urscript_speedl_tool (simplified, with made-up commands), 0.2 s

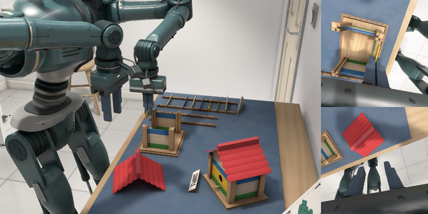R -130 433 855, 0 100 0, -39 0 -92, 40. L -44 541 1080, 0 100 0, -97 0 23, 1. Base. Camera 1513, 0 44 90, 100 1 0

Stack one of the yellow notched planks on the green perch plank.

right: speedl(in_tool([0.000, 0.000, 0.000, 0.00, 0.00, 0.00]), a=5)
right: rq_move(163)
left: speedl(in_tool([0.013, 0.000, 0.037, 0.00, 0.00, 0.00]), a=5)
left: rq_move(255)
set_base([0.000, 0.000, 0.00])
